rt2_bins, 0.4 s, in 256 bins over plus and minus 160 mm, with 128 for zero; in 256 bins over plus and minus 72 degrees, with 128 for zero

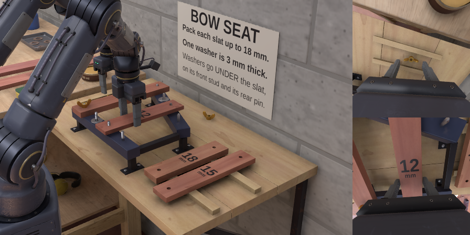R 453 0 91, 1 0 -100, 5 -100 0, 62. L 559 326 47, 0 0 -100, 97 24 0, 61. Base. Camera -152 -1135 735, 50 74 -45, 83 -56 -1

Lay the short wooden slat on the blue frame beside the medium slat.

0 131 113 152 128 128 128 91 128 128 128 128 128 128 114 128 128 128
